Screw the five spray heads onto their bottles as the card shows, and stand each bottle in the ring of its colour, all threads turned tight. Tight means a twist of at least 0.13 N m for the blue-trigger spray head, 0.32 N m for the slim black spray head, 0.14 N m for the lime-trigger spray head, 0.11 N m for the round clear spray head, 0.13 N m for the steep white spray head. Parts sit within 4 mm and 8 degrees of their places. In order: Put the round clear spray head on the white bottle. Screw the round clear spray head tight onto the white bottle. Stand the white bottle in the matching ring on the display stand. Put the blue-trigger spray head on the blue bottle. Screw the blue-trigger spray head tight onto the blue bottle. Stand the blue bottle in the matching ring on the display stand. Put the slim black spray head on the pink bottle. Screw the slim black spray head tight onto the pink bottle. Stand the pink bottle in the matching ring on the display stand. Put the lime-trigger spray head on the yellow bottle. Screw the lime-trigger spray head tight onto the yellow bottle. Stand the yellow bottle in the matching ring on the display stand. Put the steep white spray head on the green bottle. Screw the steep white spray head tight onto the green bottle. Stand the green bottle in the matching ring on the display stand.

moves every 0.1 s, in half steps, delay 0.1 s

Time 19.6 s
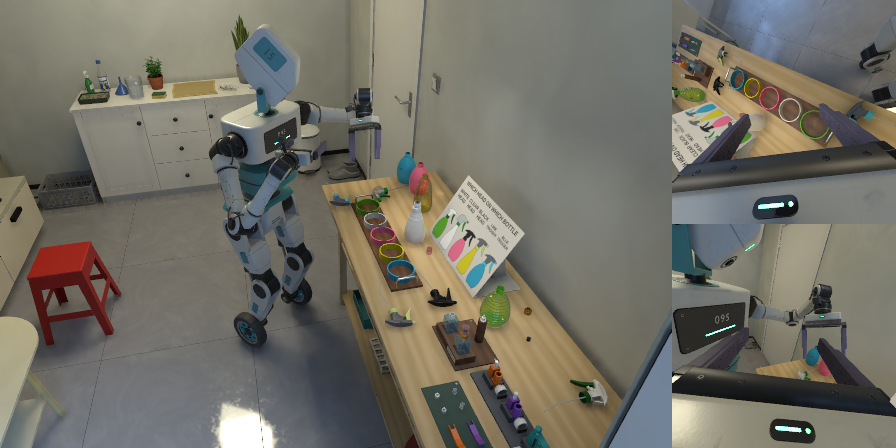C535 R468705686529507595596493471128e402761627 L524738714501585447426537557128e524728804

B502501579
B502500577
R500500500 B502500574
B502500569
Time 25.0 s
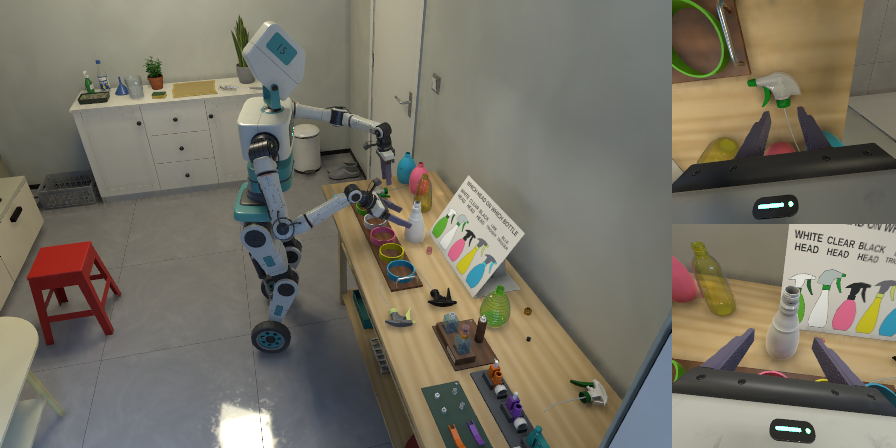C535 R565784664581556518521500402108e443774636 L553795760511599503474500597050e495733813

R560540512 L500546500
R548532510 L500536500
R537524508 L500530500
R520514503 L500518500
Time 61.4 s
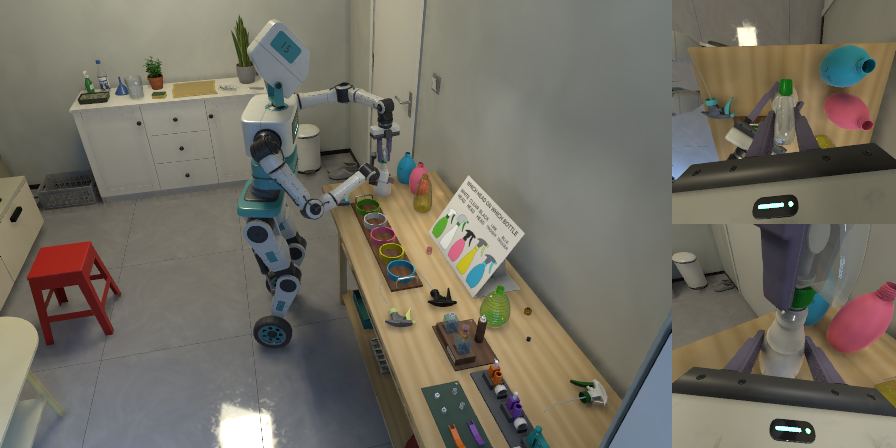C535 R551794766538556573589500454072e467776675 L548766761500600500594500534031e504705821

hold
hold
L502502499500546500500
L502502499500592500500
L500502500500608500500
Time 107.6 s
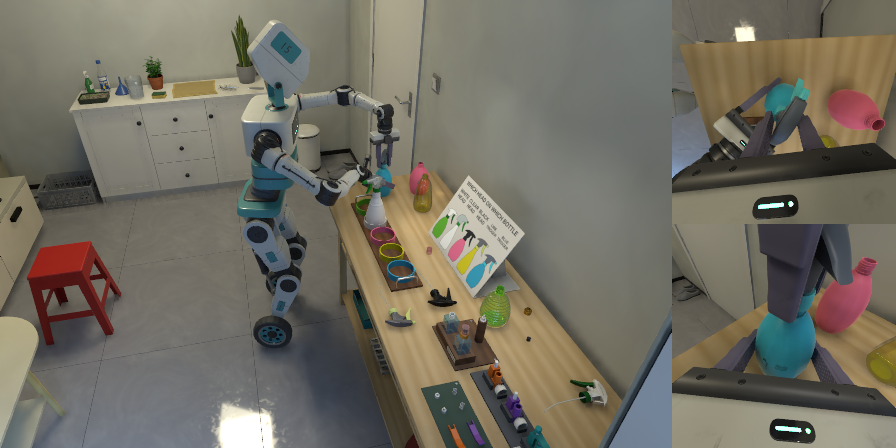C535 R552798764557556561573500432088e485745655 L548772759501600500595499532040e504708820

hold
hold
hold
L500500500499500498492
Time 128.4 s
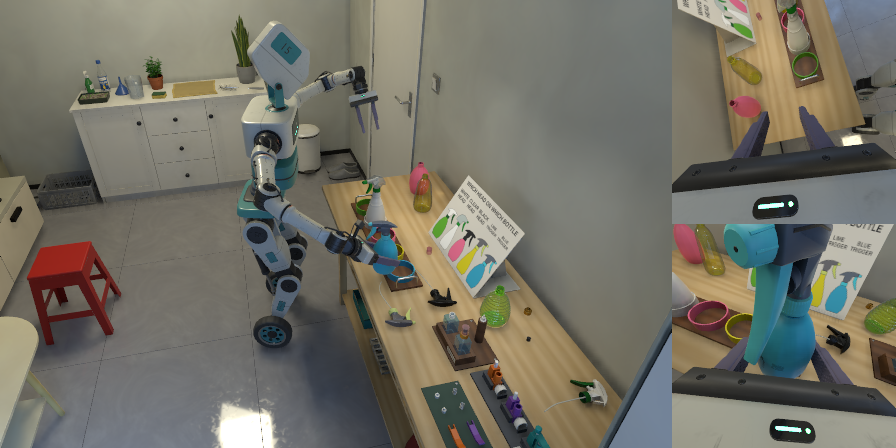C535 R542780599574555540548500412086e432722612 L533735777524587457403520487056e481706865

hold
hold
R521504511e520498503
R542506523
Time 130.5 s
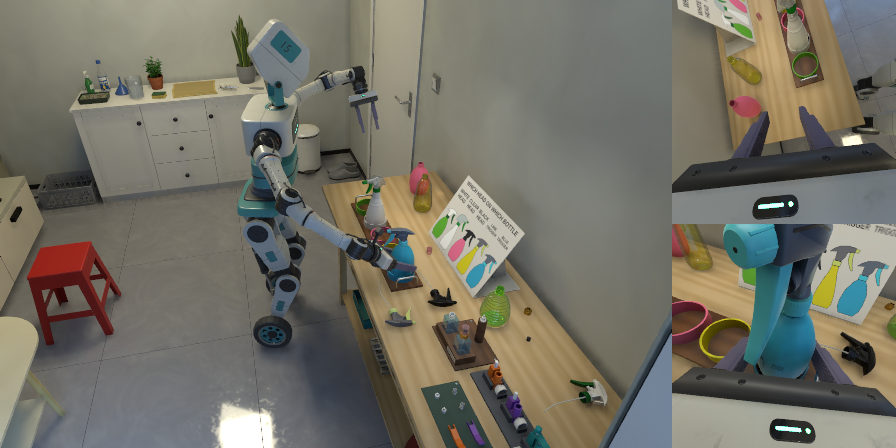C535 R559795609573555540548500412098e450732618 L533735777524587457403520487056e481705865

hold
hold
R490490495
R474474486
R460458476
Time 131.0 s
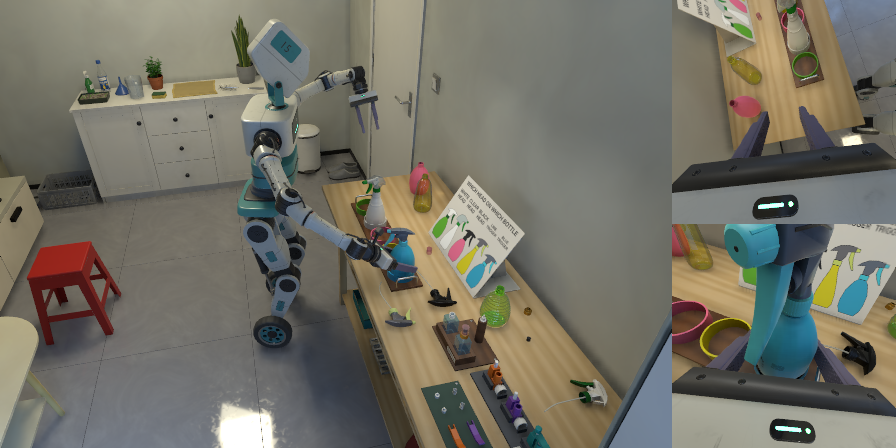C535 R559794609573555540548500412099e449731618 L533735777524587457403520487056e481705865

R453450475
R450446473
R450444473
R455448476
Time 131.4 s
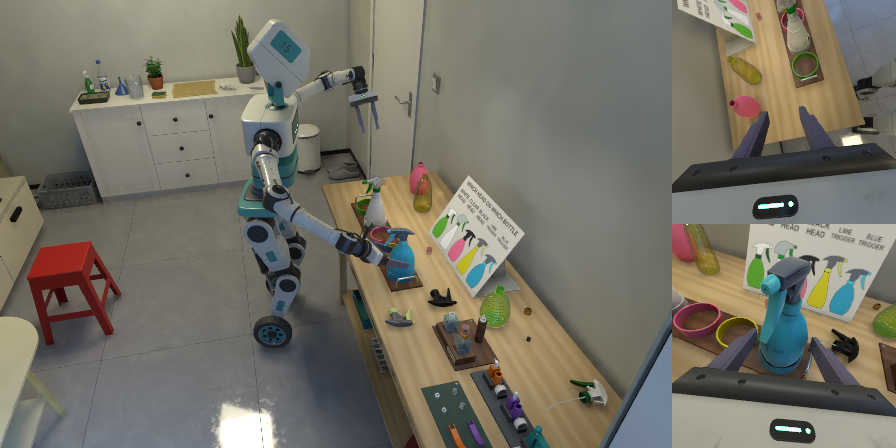C535 R549784603573555540548500412099e438725613 L533735777524587457403520487056e481705865

R466458483
R480472490
R490488495
hold
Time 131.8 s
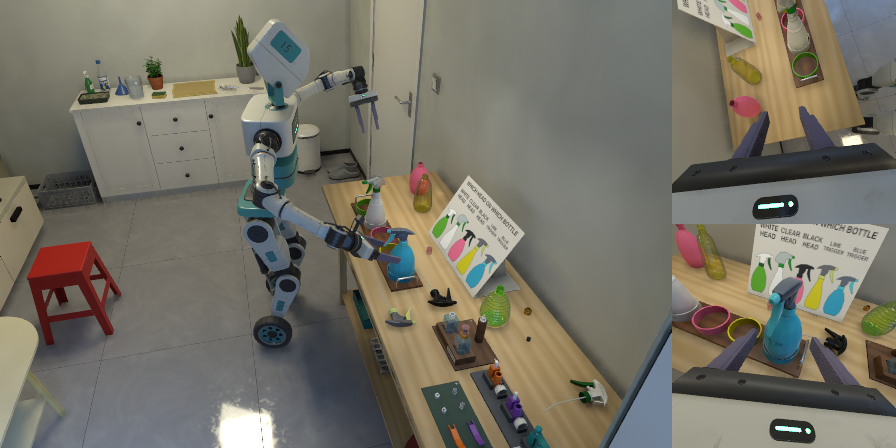C535 R541775599573555540548500412099e431720612 L533735777524587457403520487056e481705865

R500502500
hold
hold
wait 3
Re499510503
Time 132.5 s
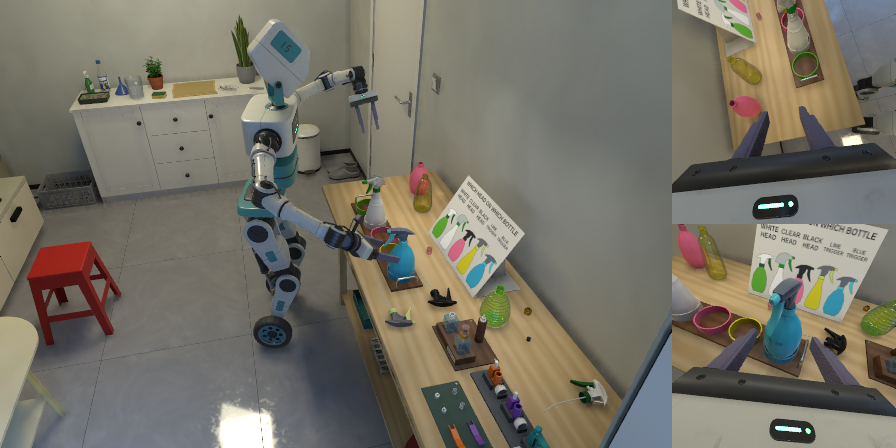C535 R541775599573555540548500412099e431720612 L533735777524587457403520487056e481705865

hold
Re498514501
hold
Re498516501
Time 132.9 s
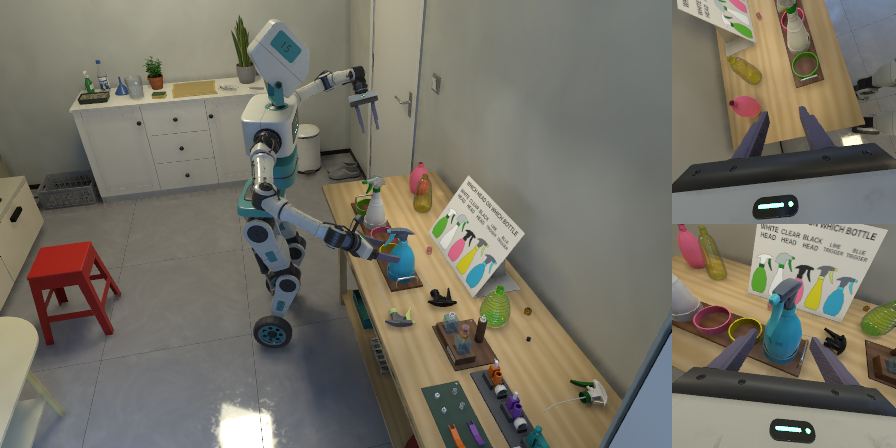C535 R541775599573555540548500412099e430722612 L533735777524587457403520487056e481705865

hold
Re497522503
hold
Re499524503
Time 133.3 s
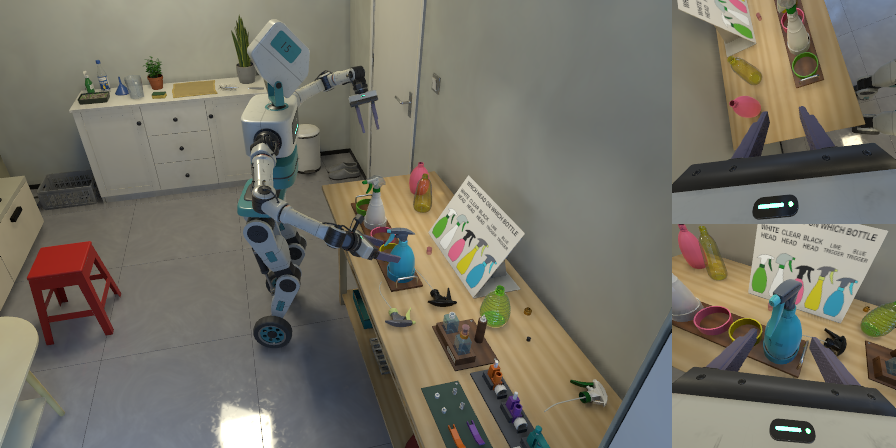C535 R541775599573555540548500412099e430725612 L533735777524587457403520487056e481705865

R502496499e501532504
Re502534506
Re502528506
Re505530507
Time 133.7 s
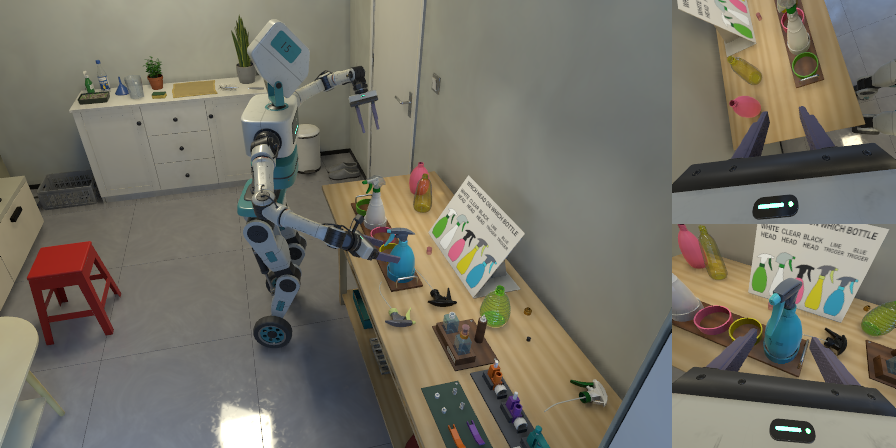C535 R541775599573555540548500412099e429731613 L533735777524587457403520487056e481705865

Re508538510
Re511542513
Re514540514
Re516538515
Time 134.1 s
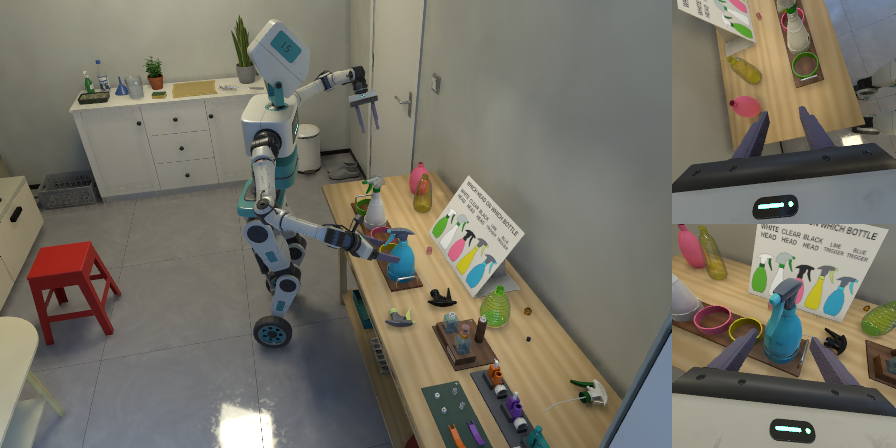C535 R541775599573555540548500412099e431739615 L533735777524587457403520487056e481705865

Re521536518
Re524538519
hold
Re514516510
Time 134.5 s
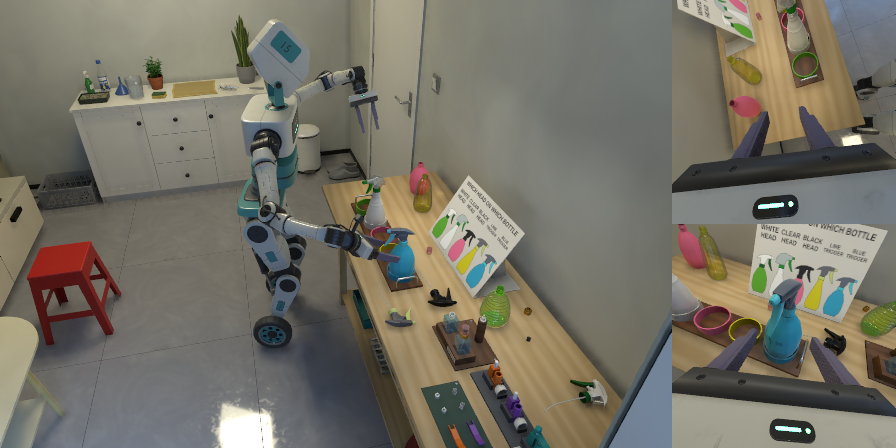C535 R541775599573555540548501412099e434746619 L533735777524587457403520487056e481705865

hold
hold
hold
R479500501
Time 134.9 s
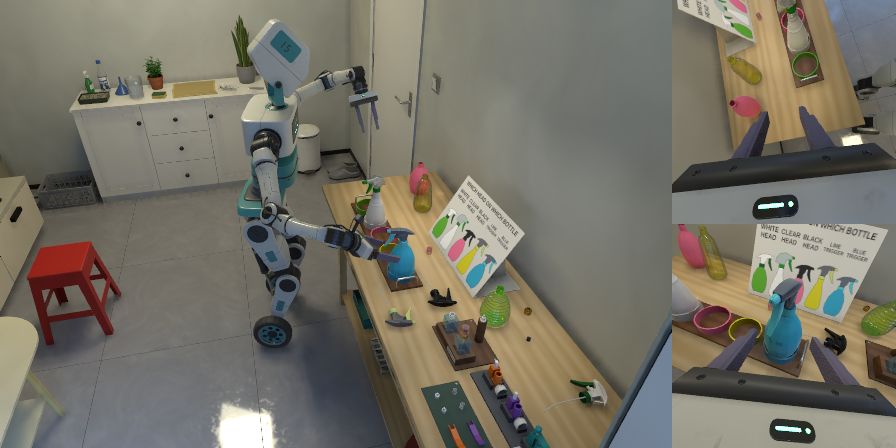C535 R541775599573555540548500412099e436748620 L533735777524587457403520487056e481705865

R455500504
R437500504
R433500503500498500500
R444500503
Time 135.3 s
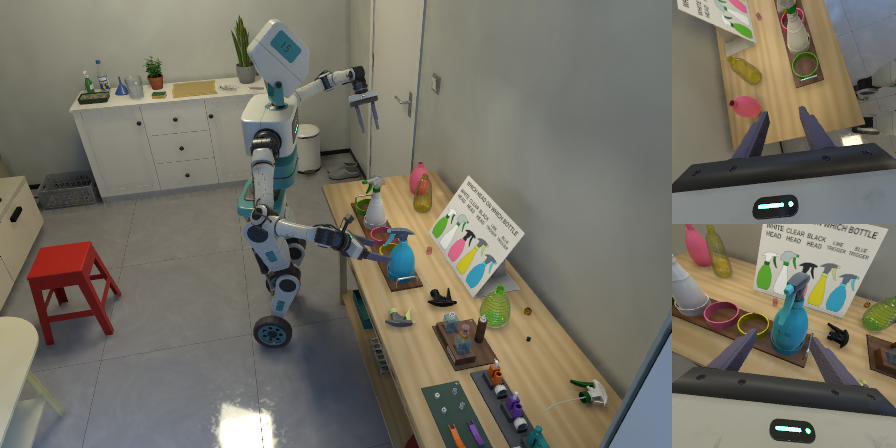C535 R531775599573555540548500412099e426750620 L533735777524587457403520487056e481705865

R461500504
R480500503
hold
hold
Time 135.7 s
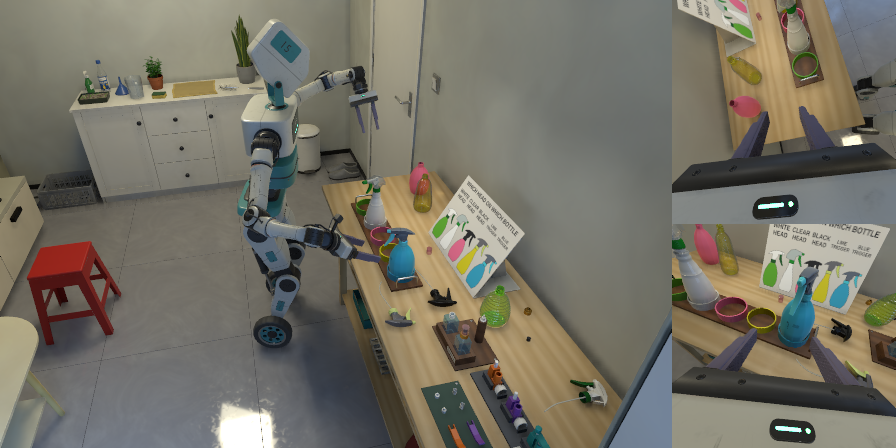C535 R523774600573555540548500412099e419752621 L533735777524587457403520487056e481705865

hold
B499500499
B496500492
B488500480
R497500497 B479501465
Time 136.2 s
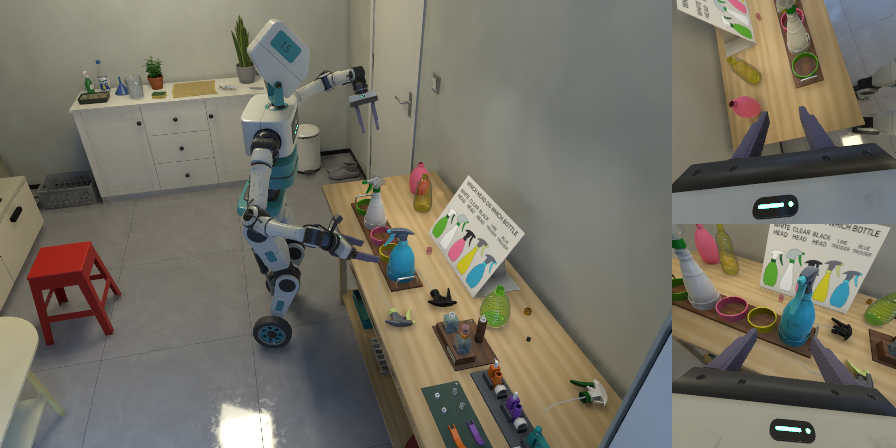C535 R522775599573555540548500412099e417752621 L533735776523587456403520488056e481705864

B471501452
R495498498 L497498499 B466502442
R497500499 B461502434
L499500498 B458503429
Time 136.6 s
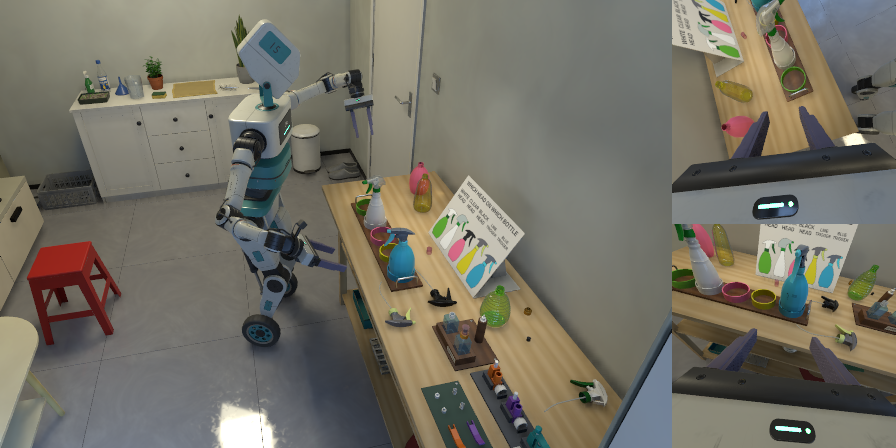C535 R488775586578555530535500406099e388752623 L524735760517587454402520501056e485705855

B458503428
R498500501 B459503430
L503500501 B462502435
B467502443
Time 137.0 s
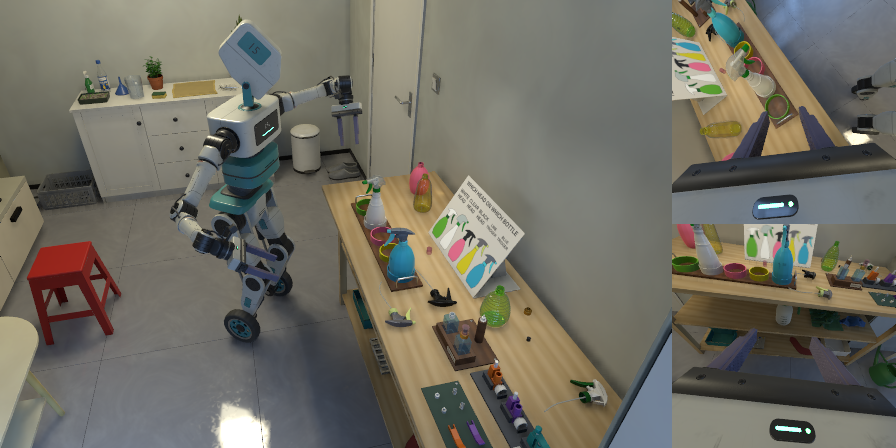C535 R433775576583555512514500401099e343752634 L505735738507587451405520523056e488705840

B473501454
R504500501 B481501466
R506500500 L503502501 B489500480
L503502503 B498500492
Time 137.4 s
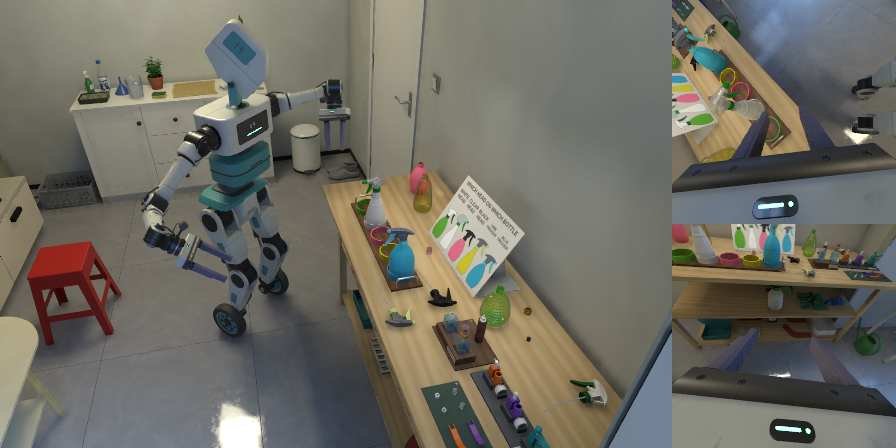C535 R395775577584555500500500400099e315752647 L490735726500587451409520536056e488705829

R506500500 B507500492
B516500482
R499502498 B524499469
L501500496 B532499458
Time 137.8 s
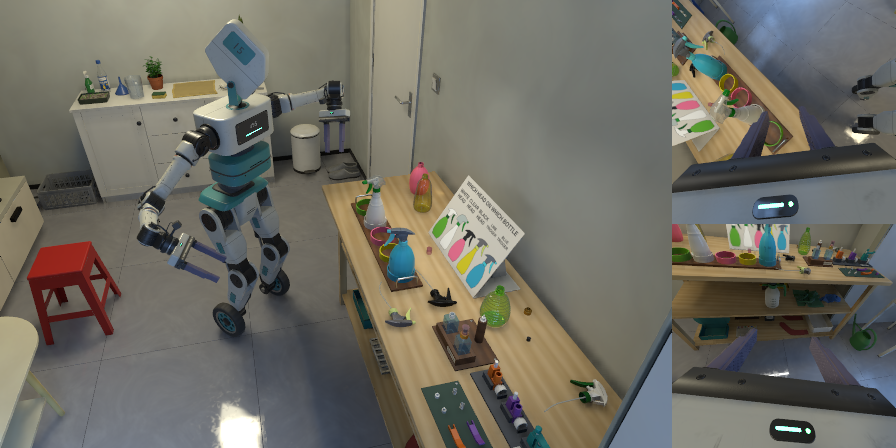C535 R391774575583555496496500400099e312752648 L491735721498587450410520540056e492705824

L501500496 B539498448
R500502500 B546497440
R499502498 B551497433
L499502496 B555497428
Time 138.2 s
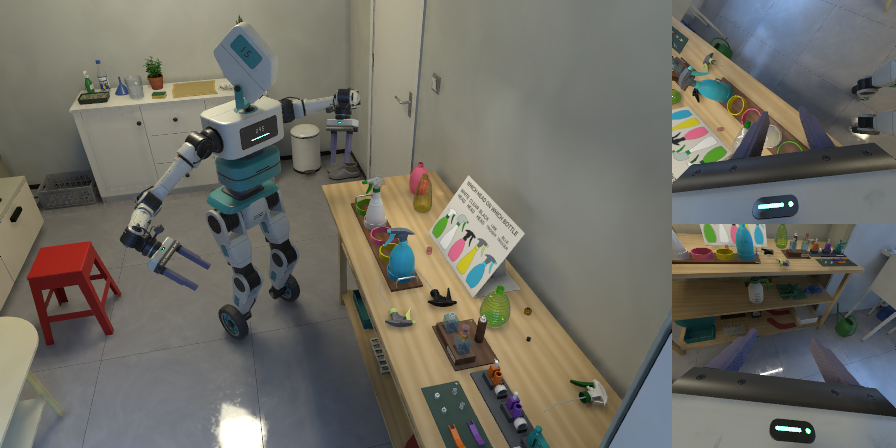C535 R375774564582555484481500402099e309752648 L497735693490587451417520553056e513705795

B557496425
R498500501 B558495423
B558495423
B557496424
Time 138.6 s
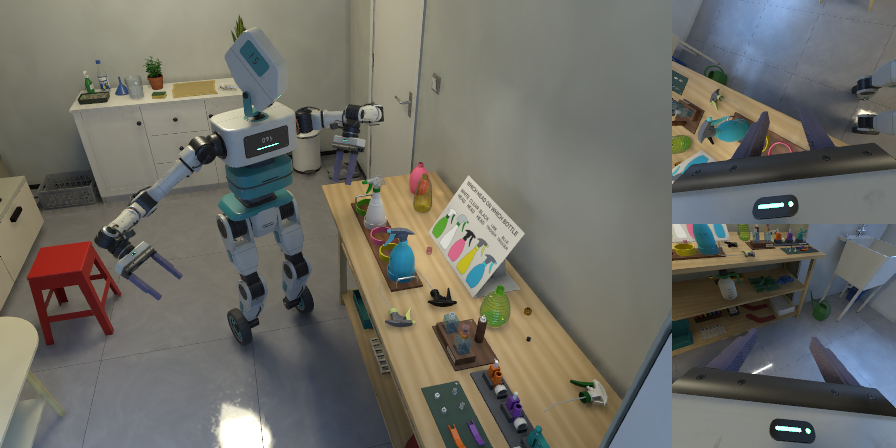C535 R349774553576555466459500409099e304752649 L497735651479587455431520570056e536705746

B555497428
B551497434
B545497441
R500500500 B539498449
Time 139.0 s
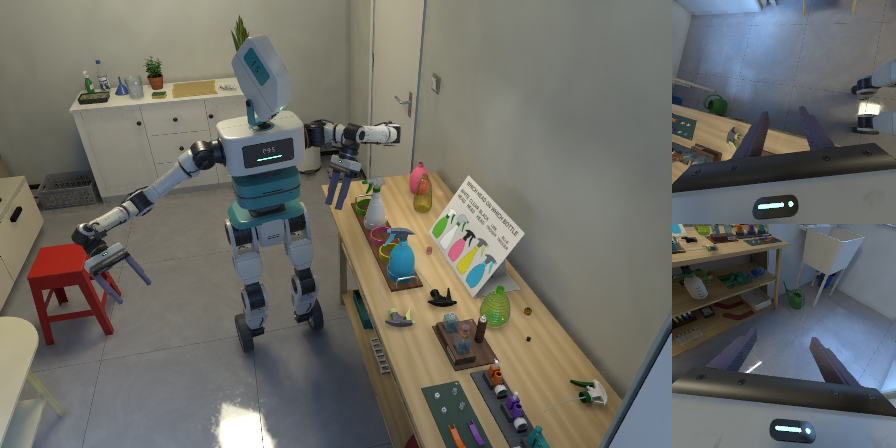C535 R323775547567555450440500420099e299752651 L488736610470587461449520583056e547705694

R500500500 B531499458
R502498499 L503498503 B523499469
B515500480
R503498501 B507500492
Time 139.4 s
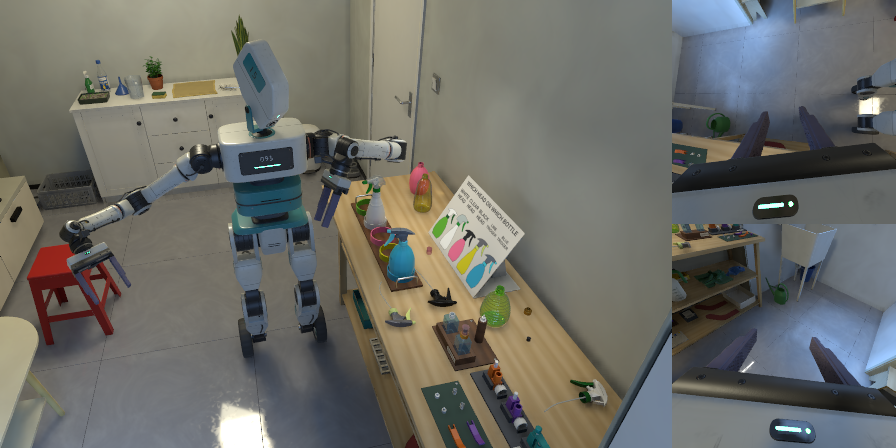C535 R306775547560555442430500429099e297752653 L479736587465587465460520590056e548705663

R504500499 B507500502
B515500511
L501502497 B529501518
L502504495 B541501524
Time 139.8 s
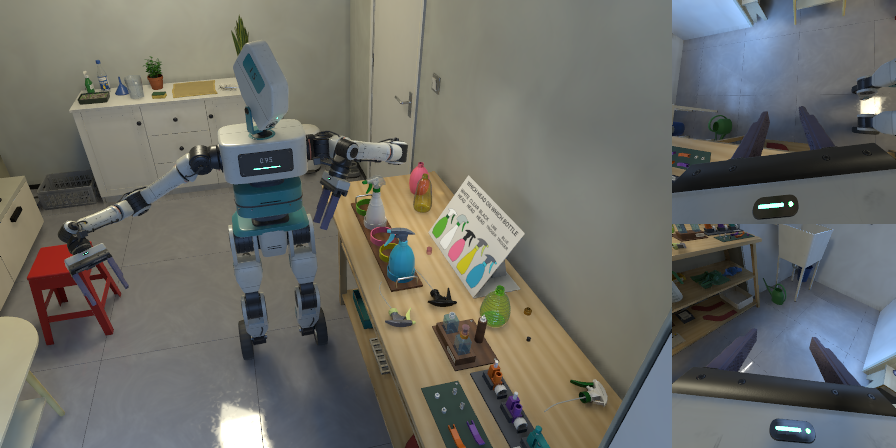C535 R307774543560555441430500429099e298752649 L480735584465587465460520589056e549705659

R503502497 B551501529
L502502499 B557502533
B562502536
R502500499 B564502538
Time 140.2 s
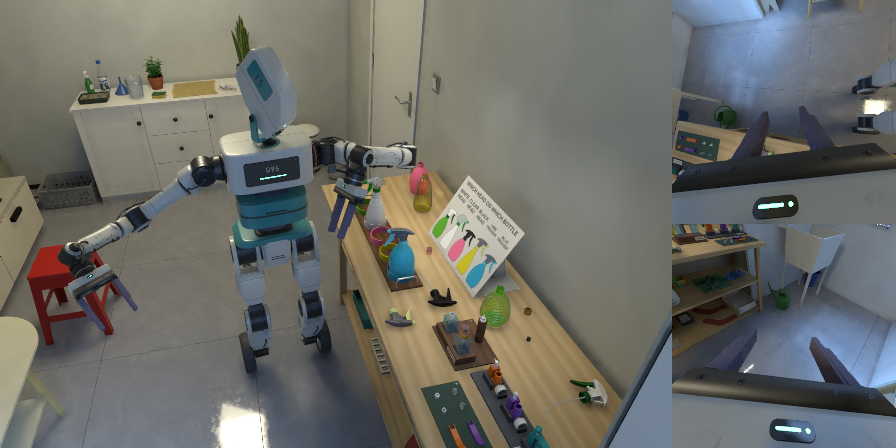C535 R326775513564555447436500423099e308752619 L495735569468587462453520586056e558705651

B563502538
B560502536
B554502532
B546502527
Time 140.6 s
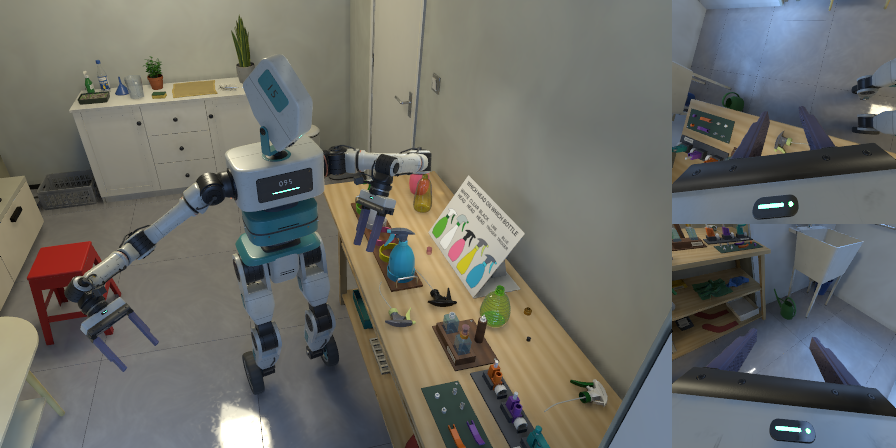C535 R356775477570555455446500416099e325752580 L516735552473587459443520580056e569705640

B536501522
B525500515
R497498503 L496498501 B513500507
hold
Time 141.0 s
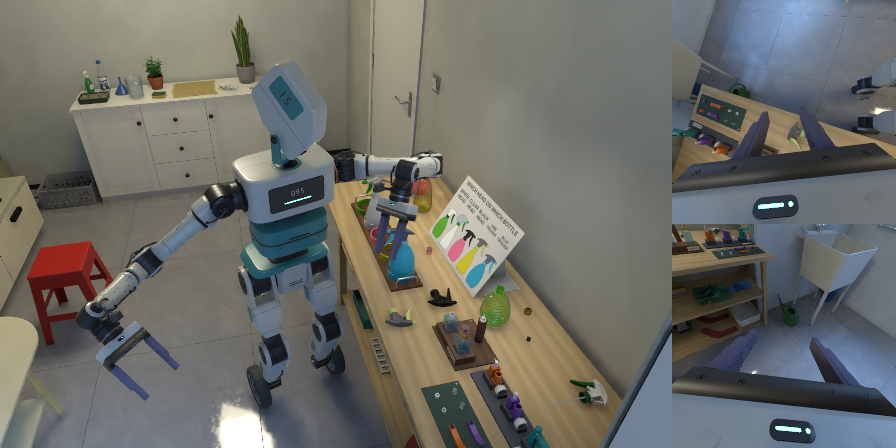C535 R375775457573556460452500413099e337752558 L531736543475587457438520576056e577705635

R497498503
hold
hold
hold
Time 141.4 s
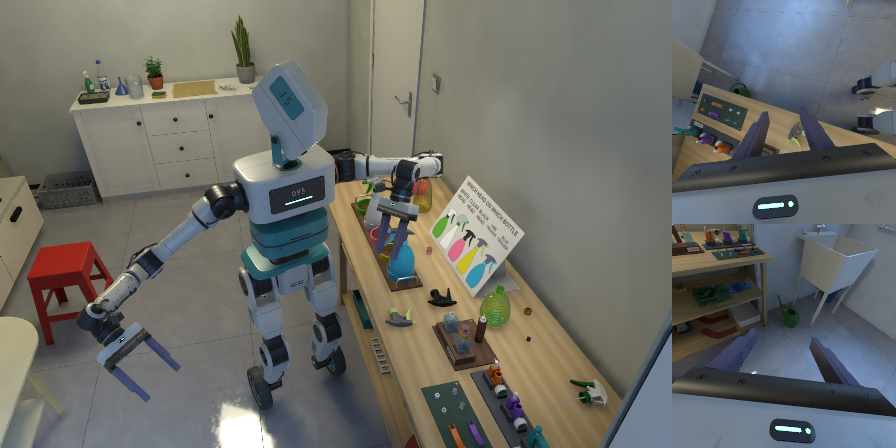C535 R376774457573555460452500412099e338752557 L531735543476587457438520576056e578705634

hold
L503502503502498499494
L519520510508490499500
L537538521515480499500
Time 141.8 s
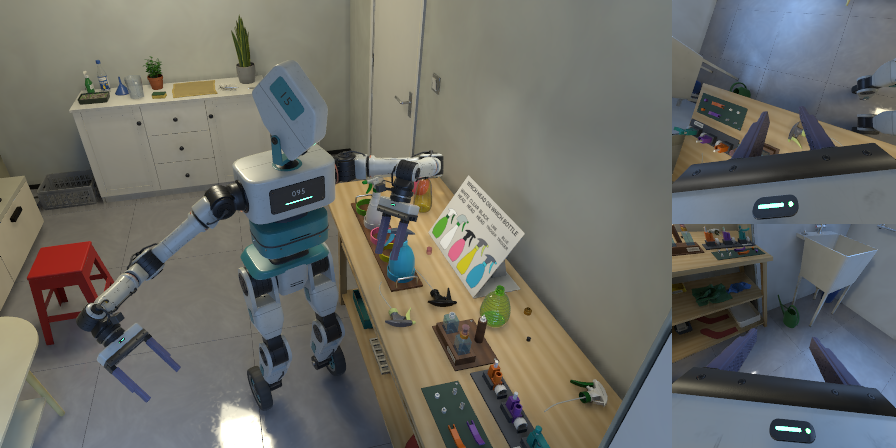C535 R376775457573555460452500412099e338752557 L531735543476587457437520575056e578705634

L548548527520472497500
L551550530522470496500
L550550531523470498500
L551550530523472498500
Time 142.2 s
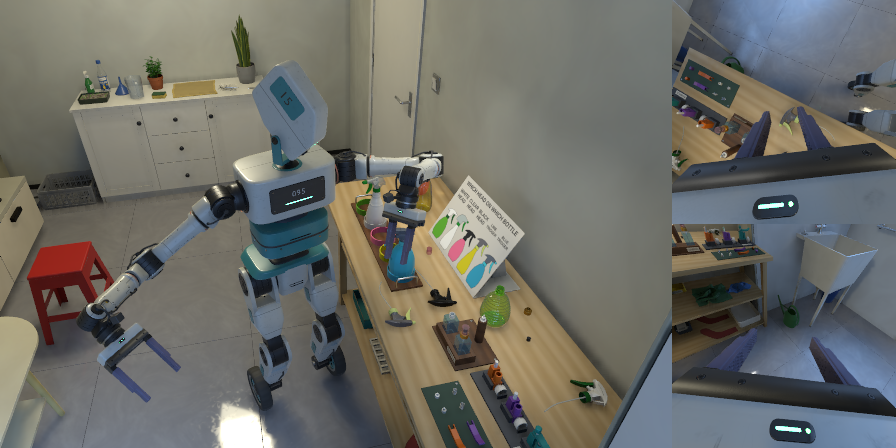C535 R376775457573555460452500412099e338752557 L540745548485593466424511564050e578707637

L551550530522472496500
L550550531522470496500
L548550532522470496500
L550548531520470497500
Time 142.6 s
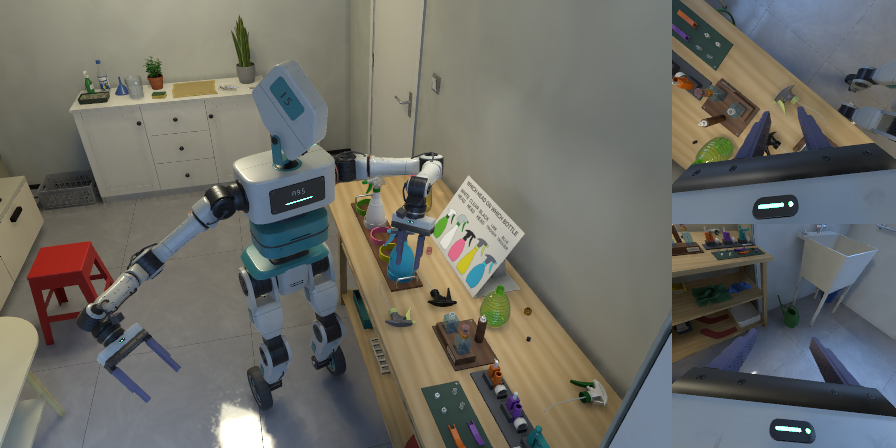C535 R376775457573555460452500412099e338752557 L551756555492598479412503547050e579709638

L550548531520472497500
L550550531523472498500
L548548532523470498500
L547548530522470496500e499506492
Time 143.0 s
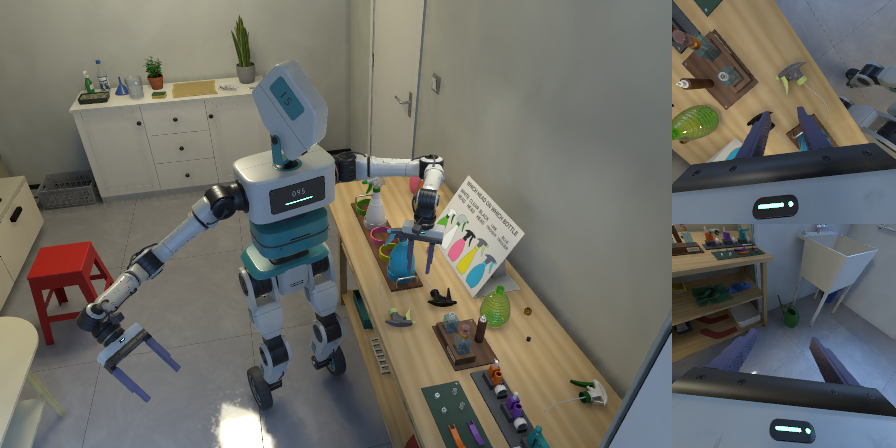C535 R376775457573555460452500412099e338752557 L562767562496600494404498527050e579711638

Re498496501 L547548530522472496500e499504492
L548548532522472496500
L546546532522472496500
L545546530520472497500
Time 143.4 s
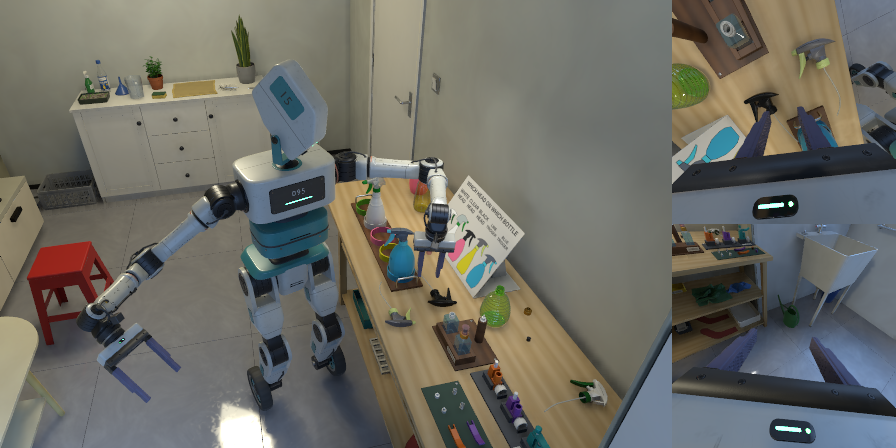C535 R376775457573555460452500413099e338751557 L572777569498599511400497504050e579713636

L540542528518474498500
L532532523514480497500
L517518513508488497500
hold
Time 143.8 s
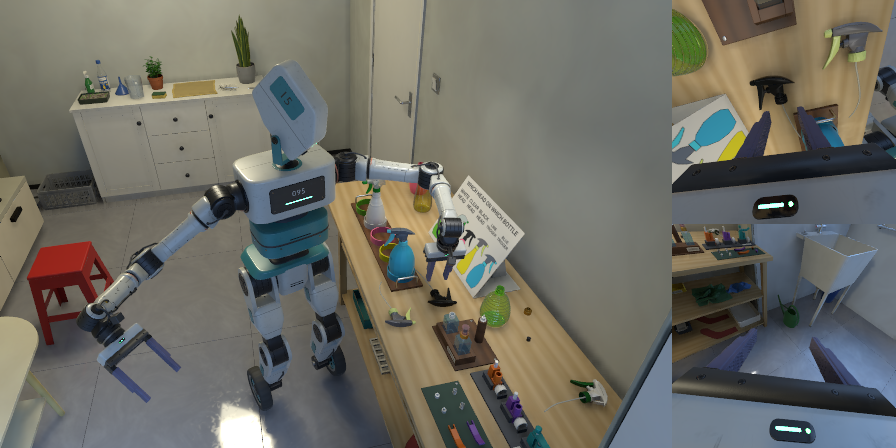C535 R376775457573555460452500412099e338751557 L581786575496597524401499485050e578716633

L502500499
hold
hold
hold
L498522505501496502500
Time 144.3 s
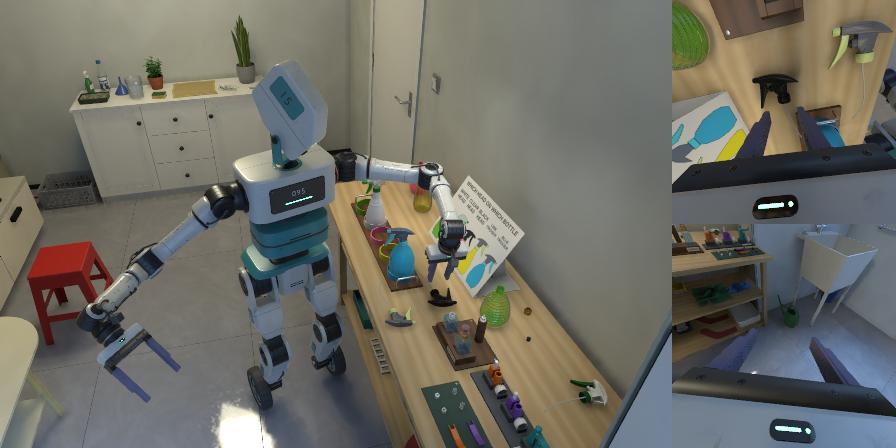C535 R376775457573555460452500412099e338751557 L582787575496597525401500483050e578716633

L497546510501492502500
L499562509500492500500
L499564504500496500500
L498556501
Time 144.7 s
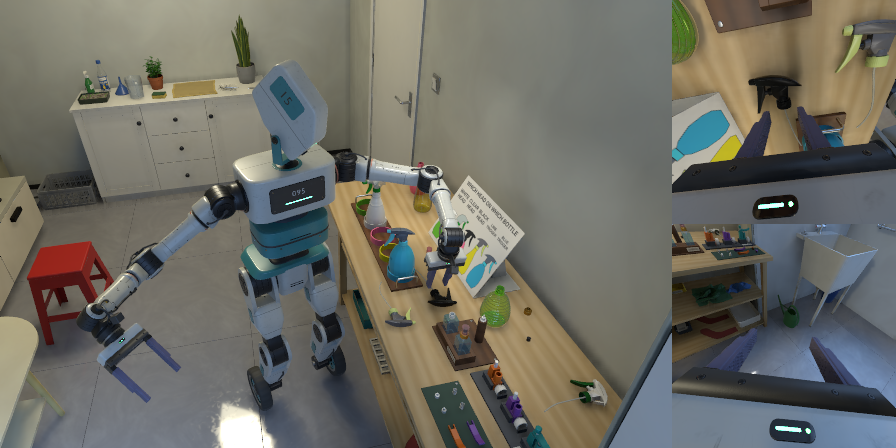C535 R376775457573555460452500412099e338751557 L582797577494597525402500479050e578719634

L498546501
L500538500
L500530500
L500518500
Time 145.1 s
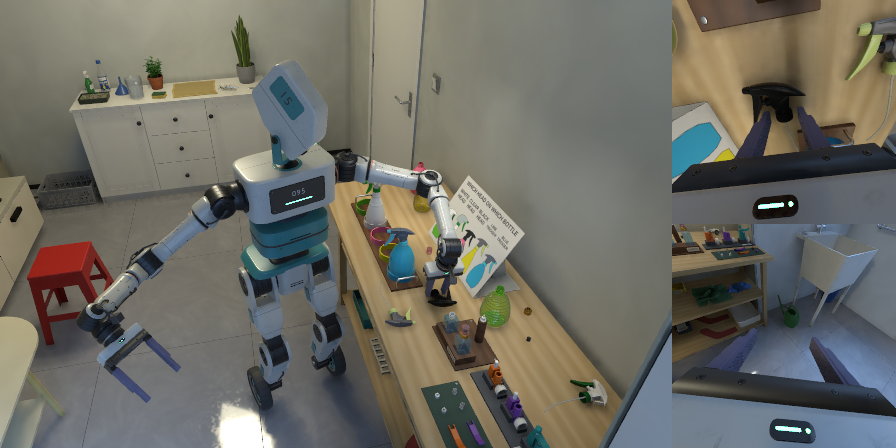C535 R376775457573555460452500412099e338751557 L581807577494597525402499479050e577724632

hold
hold
L500500500500500500495
hold
L500500500500500500495
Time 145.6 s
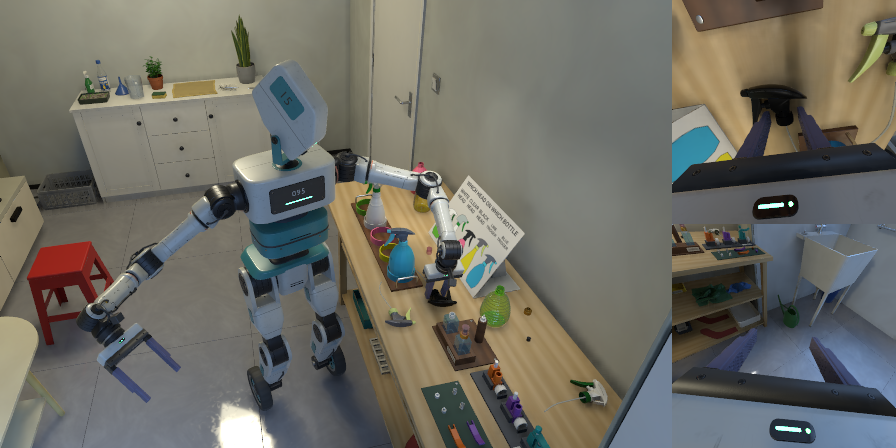C535 R376775457573555460452500412099e338751557 L581808577494597525402500479050e577725632

L500500500500500500495
L500500500500500500495
hold
L500500500500500500495
L500500500500500500495
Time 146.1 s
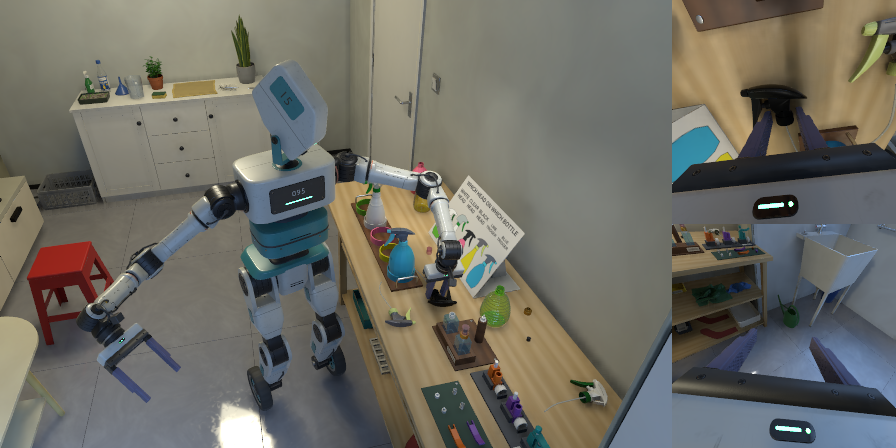C535 R376775457573555460452500412099e338751557 L581809577494597525402500479039e577725632

hold
hold
hold
L500500500500500500495
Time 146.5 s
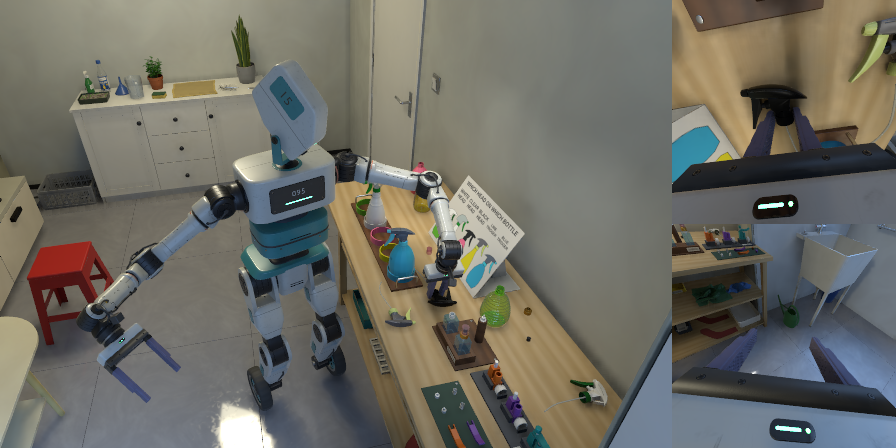C535 R376775457573555460452500412099e338751557 L581809577494597525402500479034e577725632

hold
L500500500500500500495
hold
L500500500500500500495
L500500500500500500504
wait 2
L500466500
L502432499499500498500
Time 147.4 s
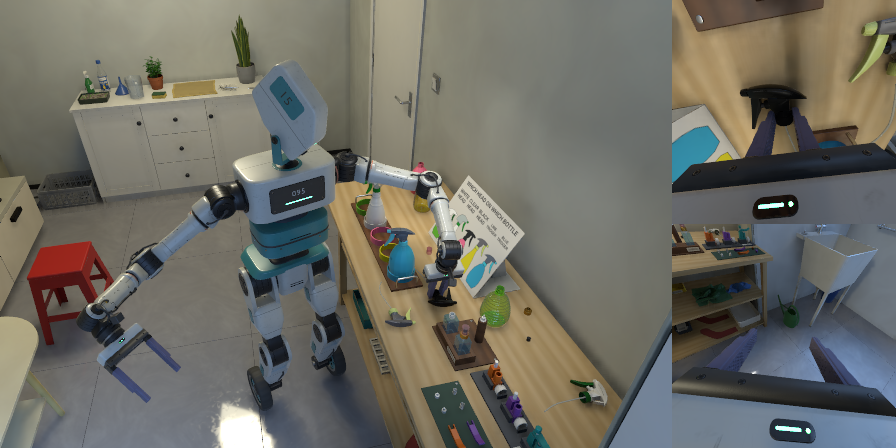C535 R376775457573555460452500412099e338751557 L581809577494597525402500479031e577725632

L512414493494504496500
L528412488490508495500
L548416479482512492500
L559422470474518488500
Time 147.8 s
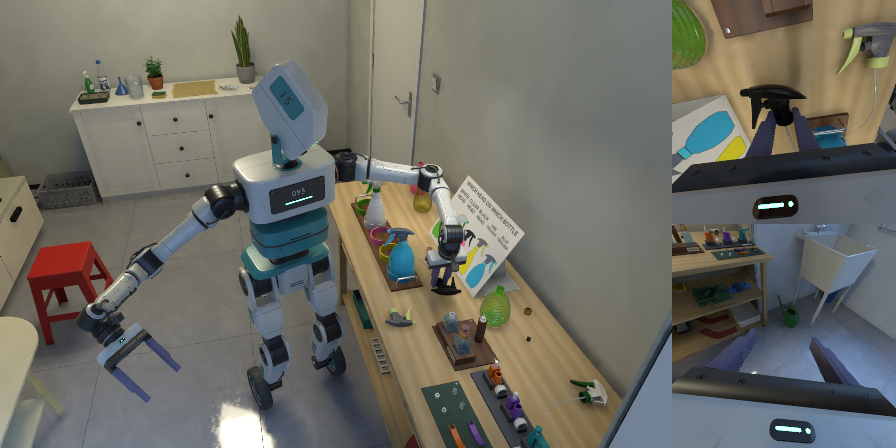C535 R376775457573555460452500412099e338751557 L584792575497598521402501482031e578718636

Re500502500 L560424466471520485500e506468534
L553426464469518486500
L533428462469518490500
L512428464468516493500
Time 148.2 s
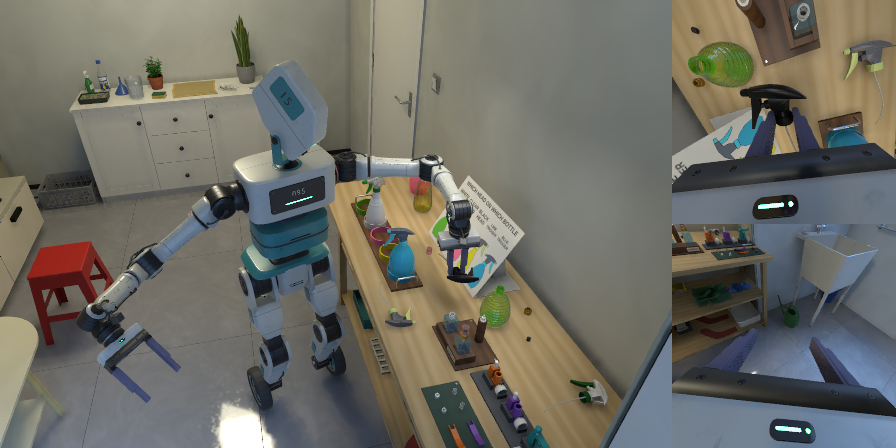C535 R376775457573555460452500412099e338752557 L597775568509600500401509494031e579712643

L484428463464512496500
L461432463464510500500
L440436464463510505500
L423440464465508509500
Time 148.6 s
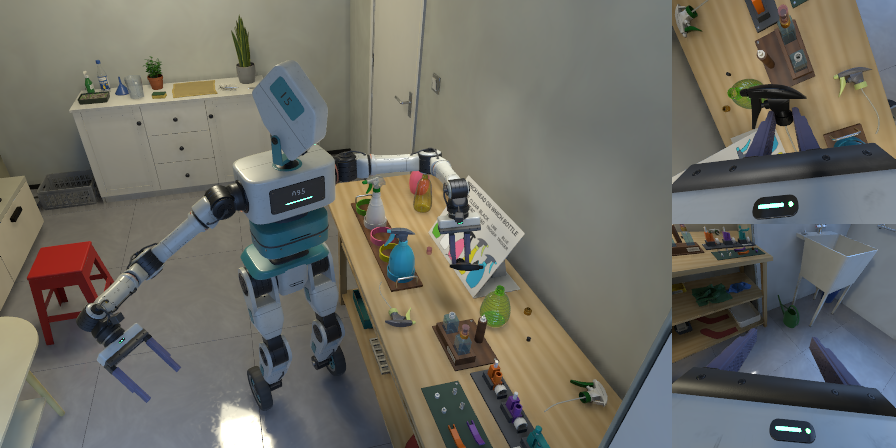C535 R376775457573555460452500412099e338752557 L594759560511596473401512501031e579710652

L415440465465508510500
L415440465464508511500
L415440465463506509500
L414438467463506509500
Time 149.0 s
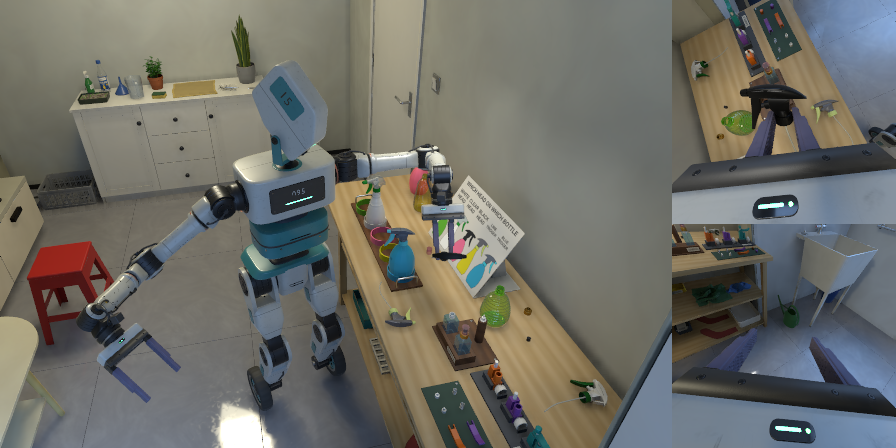C535 R376775457573555460452500412099e338752557 L577746552503585448400507505031e579710659

L414436467464508511500e495494521
L416438467464508511500
L420440472463508509500
L427442475465508509500
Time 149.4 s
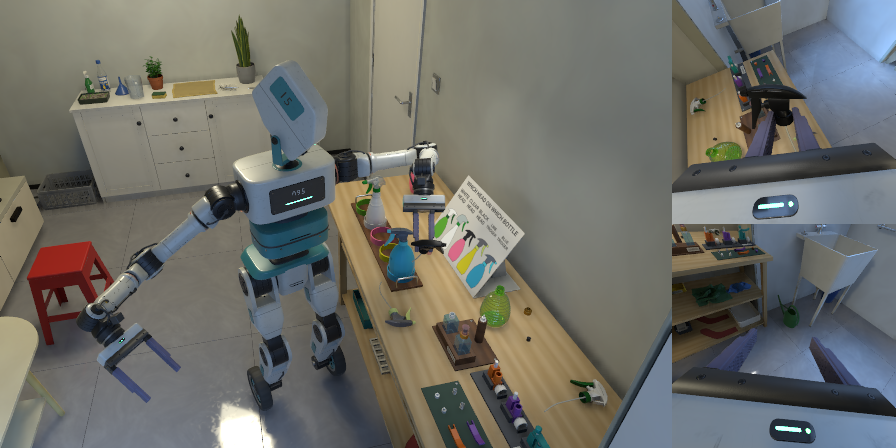C535 R376775457573555460452500412099e338752557 L558732545495568427400502508031e578710664

L436444481464508507500
L444450486462508507500
L453454494462508507500
L461458497464506507500
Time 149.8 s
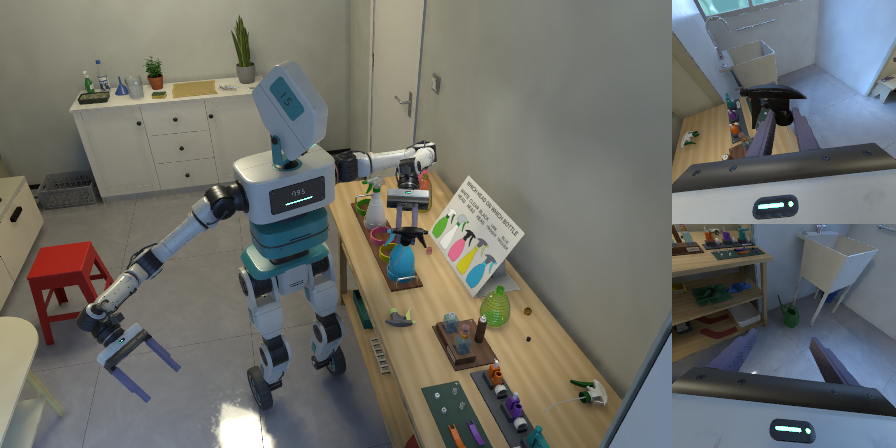C535 R376775457573555460452500412099e338752557 L544720541488545411401500514031e577711668

L468464501468506505500
L477472502472506504500
L488484502
hold
